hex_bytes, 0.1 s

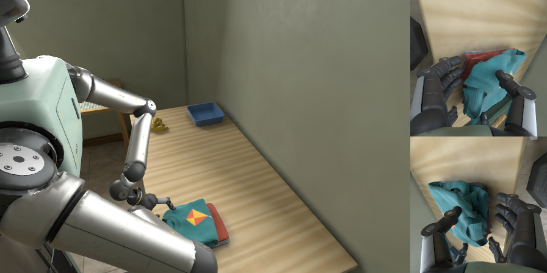R -132 823 479, 55 81 23, -76 59 -26, 64, tips 0 -42 145, 23 40 147, 0 40 147, -23 40 147. L -166 822 621, 57 81 18, 75 -59 30, 64, tips 0 42 145, 23 -40 147, 0 -40 147, -23 -40 147. Base. Camera 897, 0 57 82, 100 0 0

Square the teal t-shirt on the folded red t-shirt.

7FF7FA80F80F7FE8027FB8008008008007F38008008008008008008007FD8088157EF80580E80D800800800800800800800800800800800800800800800
